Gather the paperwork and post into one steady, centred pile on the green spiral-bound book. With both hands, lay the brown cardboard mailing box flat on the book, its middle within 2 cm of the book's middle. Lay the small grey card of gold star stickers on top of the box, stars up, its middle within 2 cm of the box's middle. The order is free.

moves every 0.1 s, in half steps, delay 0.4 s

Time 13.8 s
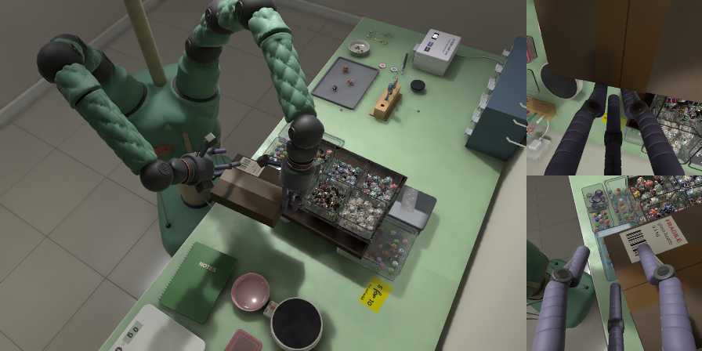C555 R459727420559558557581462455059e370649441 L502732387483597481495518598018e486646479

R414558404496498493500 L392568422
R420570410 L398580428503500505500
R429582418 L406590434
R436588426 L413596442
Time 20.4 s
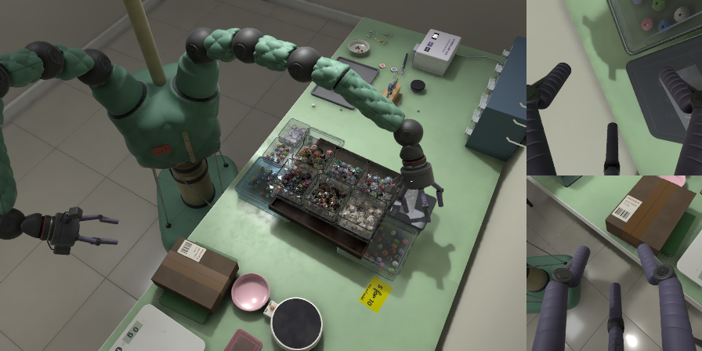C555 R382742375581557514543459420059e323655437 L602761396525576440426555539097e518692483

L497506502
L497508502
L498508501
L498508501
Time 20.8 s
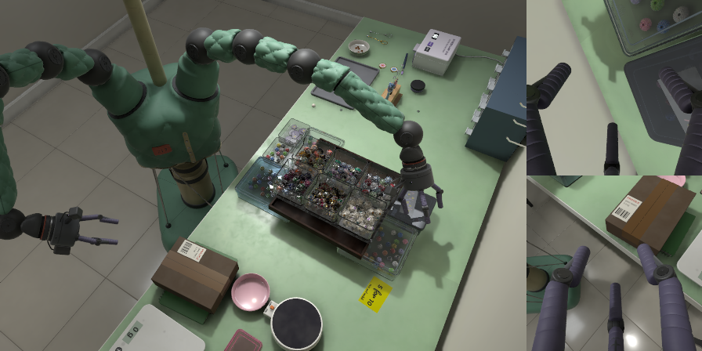C555 R382742375581557514543459419059e323655437 L602762395525576440426555539097e518694482

L497506502
L497510502
L497512502
L498496501
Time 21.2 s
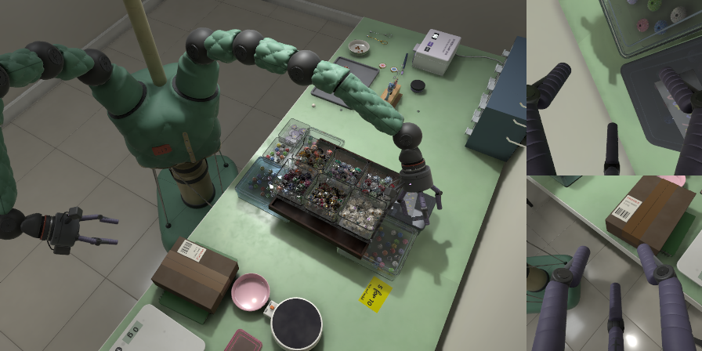C555 R382742375581557514543459420059e323655437 L602764395525576440426555539097e518695482

hold
hold
hold
L497496502
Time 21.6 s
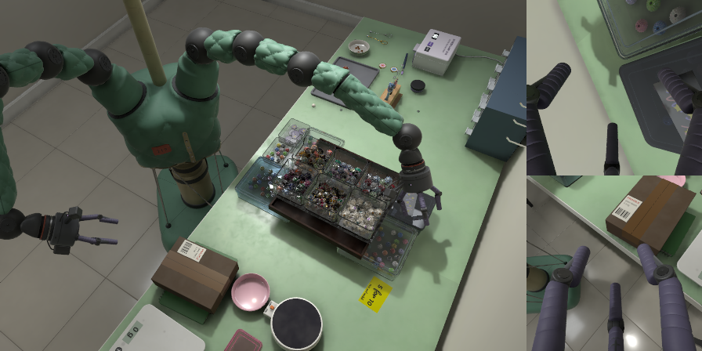C555 R382742375581557514543459420059e323655437 L602765395524576440426555539098e518696482

hold
hold
L498500504
L499502505
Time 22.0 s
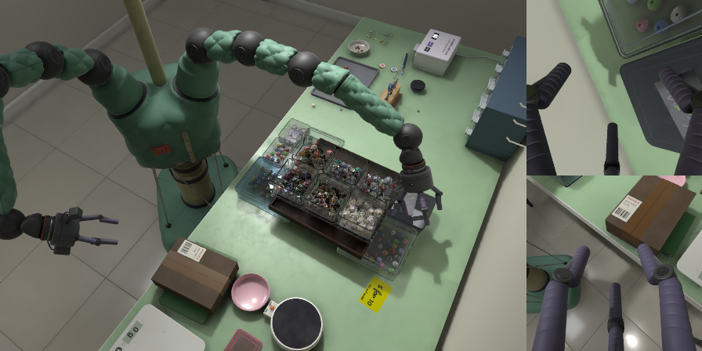C555 R382742375581557514543459420059e323655437 L602765395525576440426555539097e518696482

L503502512
L509502520
L515500526
L516500528
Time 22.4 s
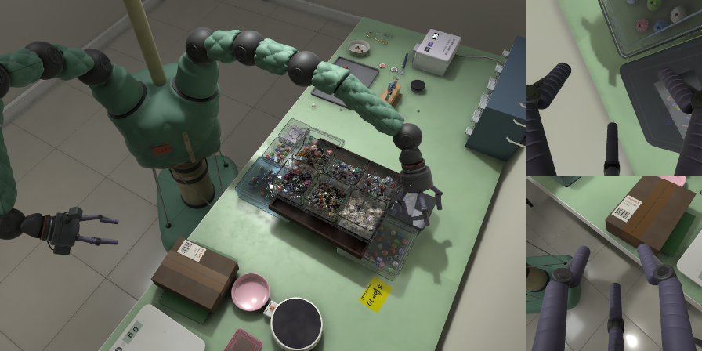C555 R382742375581557514543459420059e323655437 L602765395525576440426555539097e518696482

L516498528
L516498528
L516498528
L515498526
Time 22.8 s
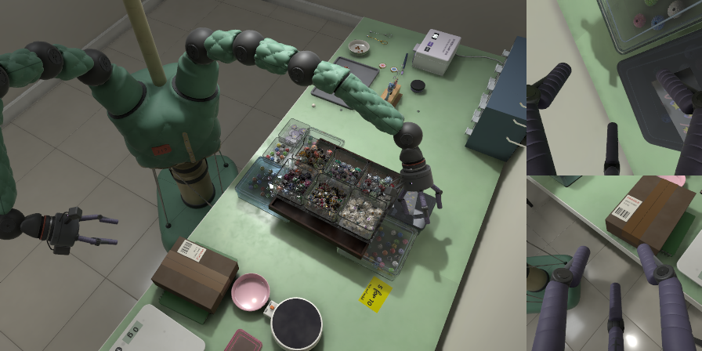C555 R382742375581557514543459419059e323655437 L603765397525576440426555539097e519696483

L509498520
hold
hold
hold
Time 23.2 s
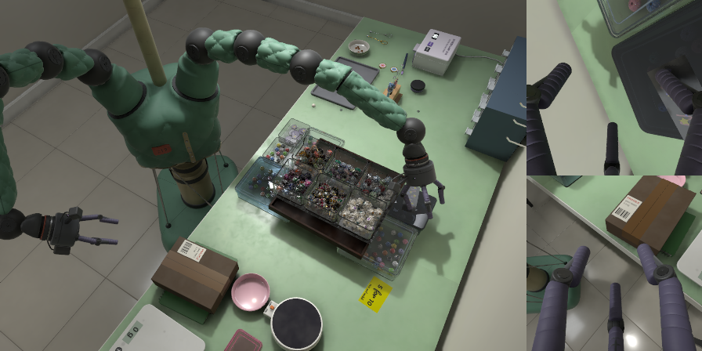C555 R382742375581557514543459420059e323655437 L606765401524576440426555539097e520697485

hold
L503496510
L508496518
L512496525
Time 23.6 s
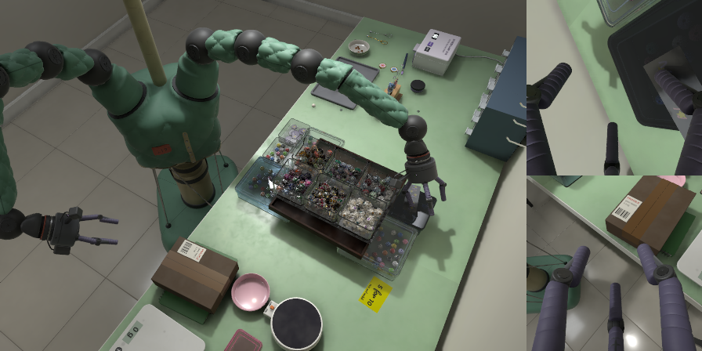C555 R382742375581557514543459419059e323655437 L607765404525576440426555539096e521697486

L515496526
L515496526
L514498524
L515496526
L512496525
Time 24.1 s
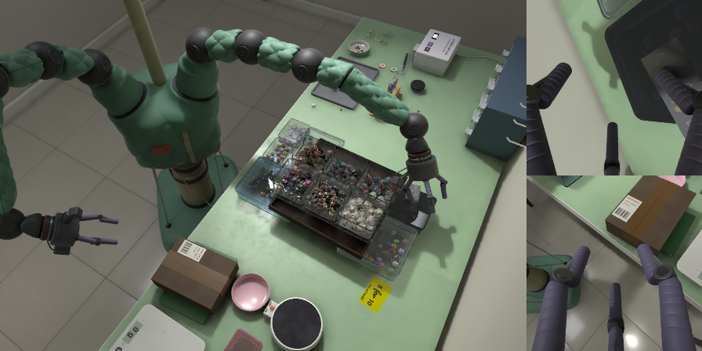C555 R382742375581557514543459420059e323655437 L609765406524576440426555539097e521697487

L513496527
L512496525
L515498526
L514498524
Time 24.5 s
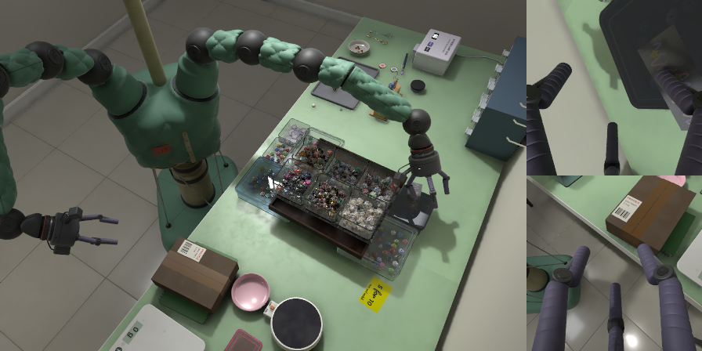C555 R382742375581557514543459420059e323655437 L612765410524576440426555539096e522699489

L508496518
L504492511
L498480508498498501500
L496468509495496507493
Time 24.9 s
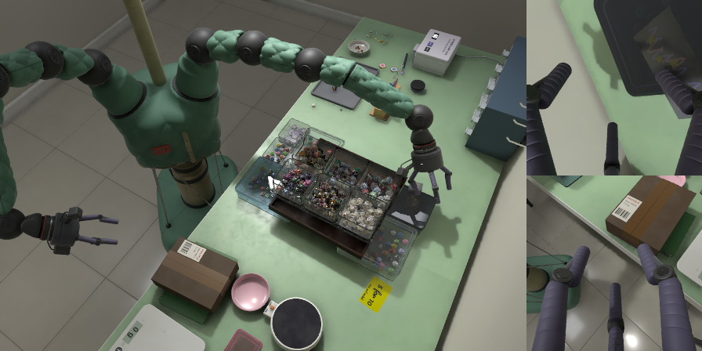C555 R382742375581557514543459420059e323655437 L614765413525576440426555539097e523700491

L493466516489490518500
L491474524483486526487
L488490530478482534500
L488498535475480537479
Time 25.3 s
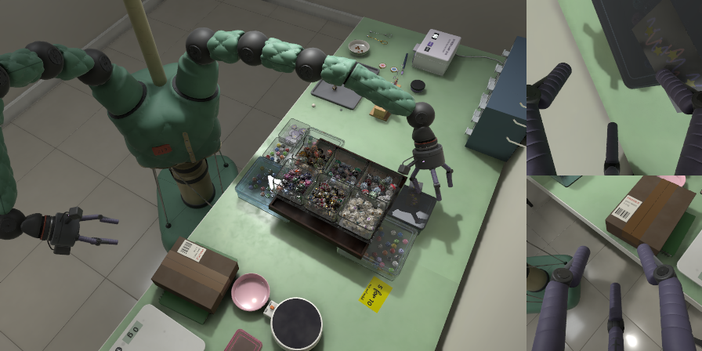C555 R383742375581557514543459420059e323655437 L615765415524576440425554538097e524700492

L488500535477478539500
L488500535477478539489
L487500533477480539500
L490500534477480539493
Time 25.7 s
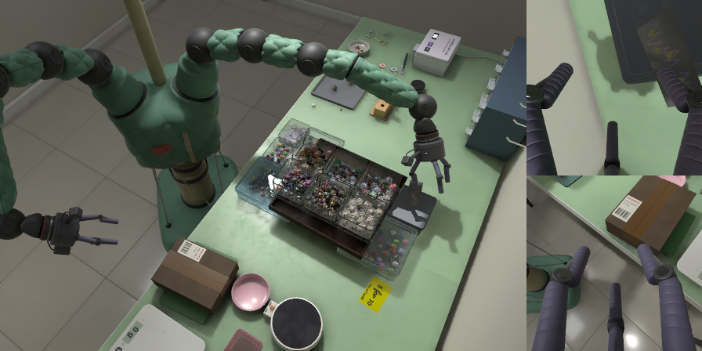C555 R382742375581557514543459420059e323655437 L614762419519574435415546527088e525698495

L490500534475480540500
L490500534477478539493
L488500535477478539500
L488500535477480539492
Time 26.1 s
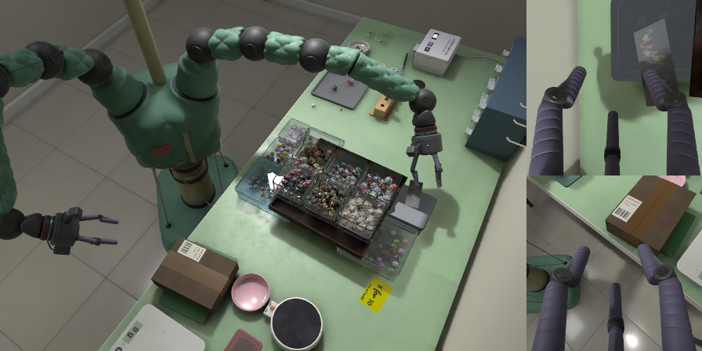C555 R382742375581557514543459419059e323655437 L613762424511568427405528512067e527698500

L488500535477480539500
L490502534475480540493
L490504534477478539500
L489506532475478537495
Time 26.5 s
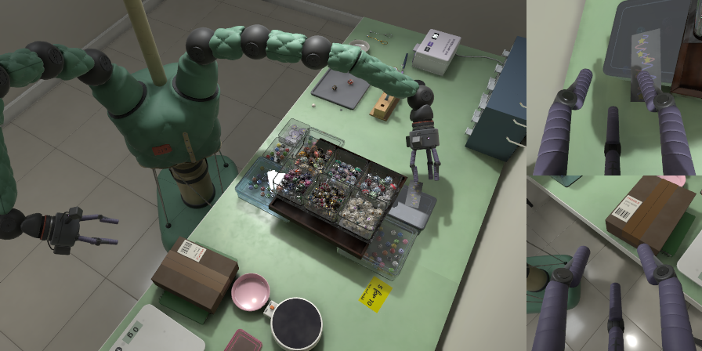C555 R382742375581557514543459420059e323655437 L612763429506559420400507497054e528700505

L489510532475480537500
L488514528476482535500
L489520525480484533500
L489524520484484528497
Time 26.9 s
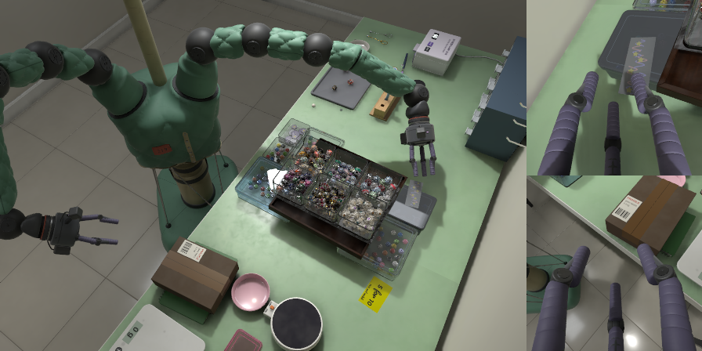C555 R382742375581557514543459420059e323655437 L610764435504549413402484486039e530701510

L488524516487488521500
L489524513489490518500
L491518508
hold
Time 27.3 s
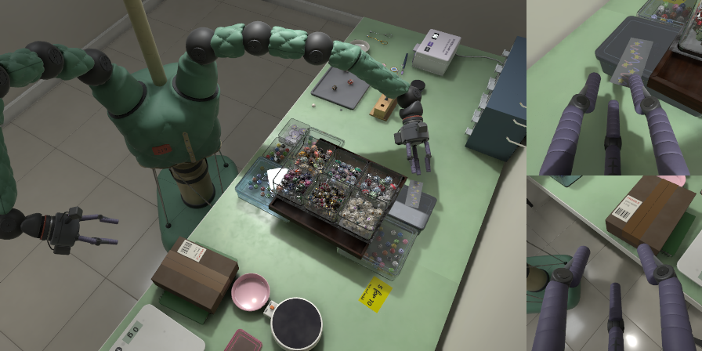C555 R382742375581557514543459420059e323655437 L609767439505539408409463480034e530703514

hold
hold
hold
hold
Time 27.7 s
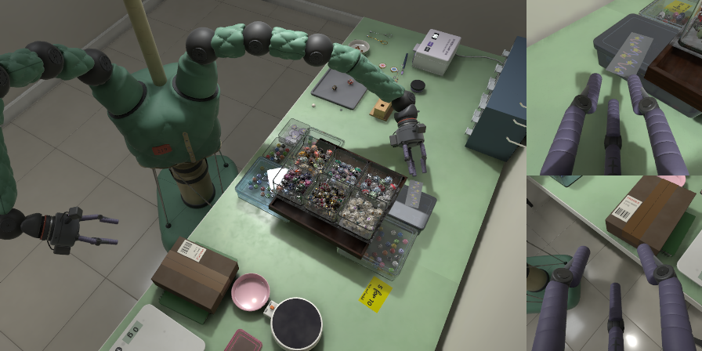C555 R382742375581557514543459420059e323655437 L608772441506534406415453477033e530706515

L498494501
L500494500
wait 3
L498496485
L495496468
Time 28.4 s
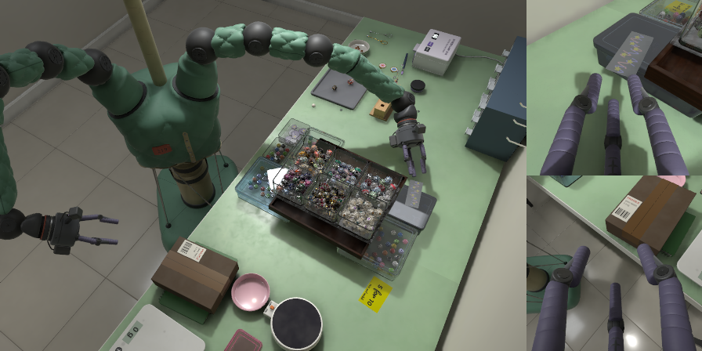C555 R382742375581557514543459420059e323655437 L608772441506534406415453477033e530706515

L495496452
L495496447
L498494453
L499494459500500500478
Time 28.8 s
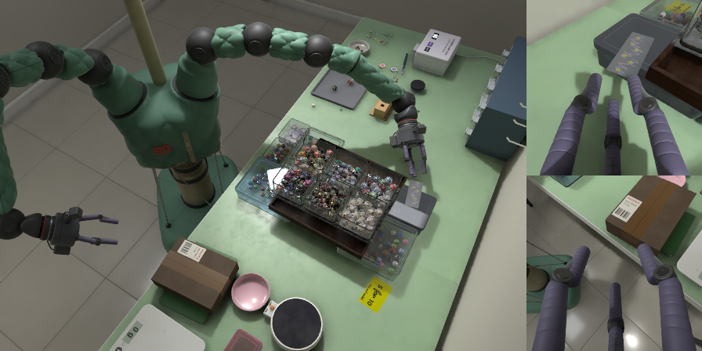C555 R382742375581557514543459420059e323655437 L608772440506534406415453477033e530707515

L498498473
L499502487
hold
L497498499
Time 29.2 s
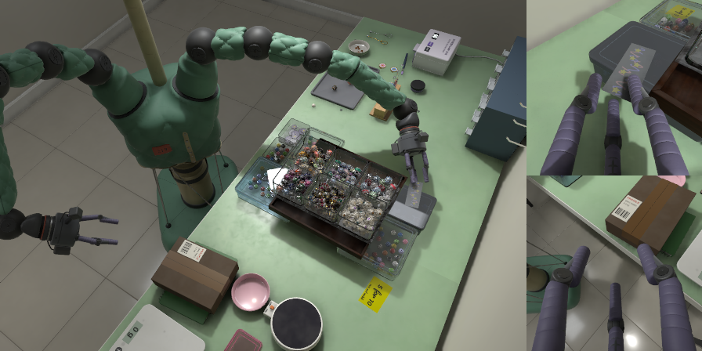C555 R382742375581557514543459419059e323655437 L608772431506534406415453477033e530709511

hold
L497498502500498500493
L497500499
hold
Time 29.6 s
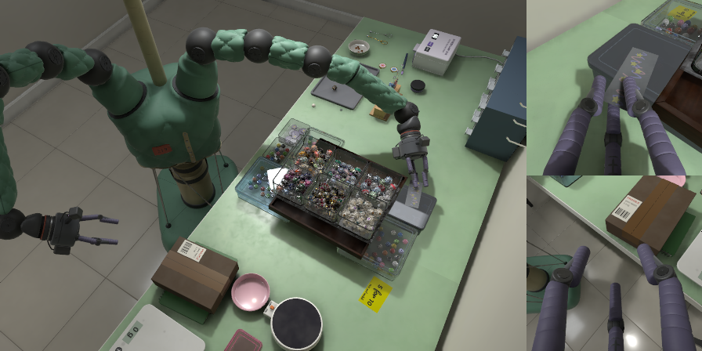C555 R382742375581557514543459420059e323655437 L608773429506535406415453477016e529712509

L497506499502500499500
hold
L497502499503500498496
L497498499
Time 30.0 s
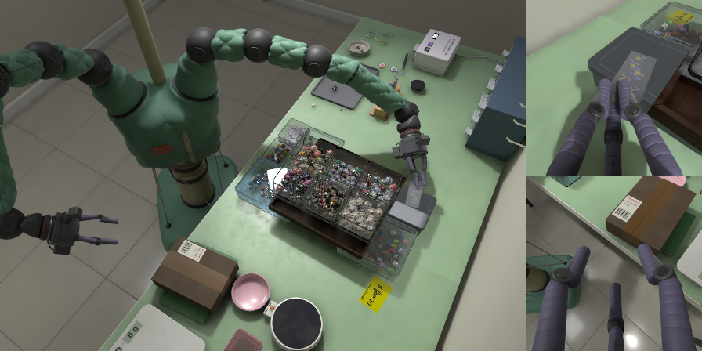C555 R382742375581557514543459420059e323655437 L608771429506533406415452478010e529711509

L496492500
L497484502
L499472503
L506458506504500500497
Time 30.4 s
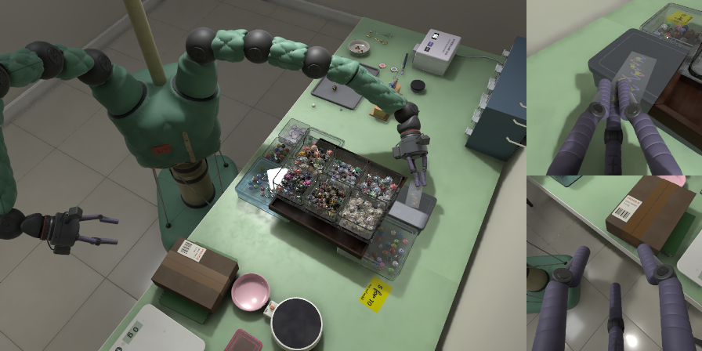C555 R382742375581557514543459420059e323655437 L608771429506532405415452479010e529713509

L511442510
L513426514
L509408511
L503400510
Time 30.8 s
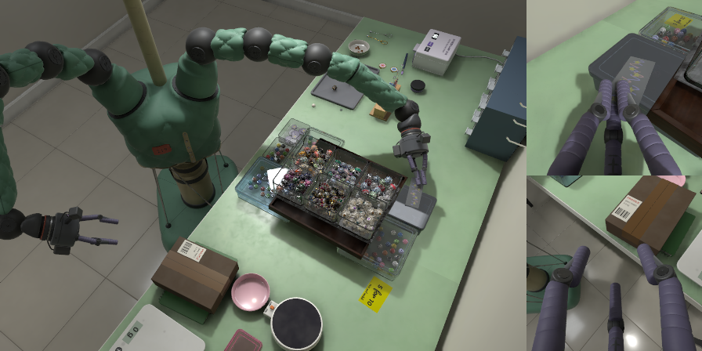C555 R382742375581557514543459419059e323655437 L608768428506532406415453479006e529710509

L497402506
L494408506
L494418506
L493428504
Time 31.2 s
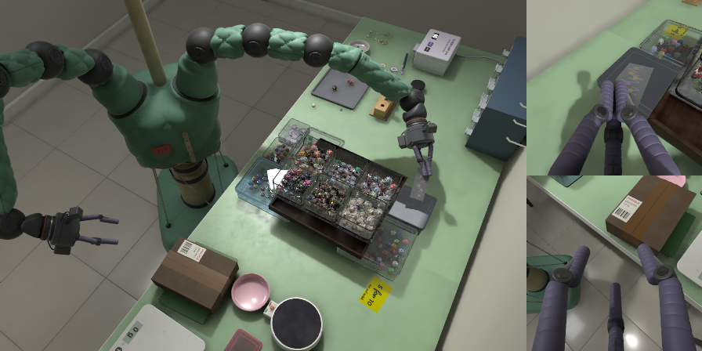C555 R383742375581557514543459420059e323655437 L610757430506534406415453478004e530702510

L493450504
hold
hold
hold
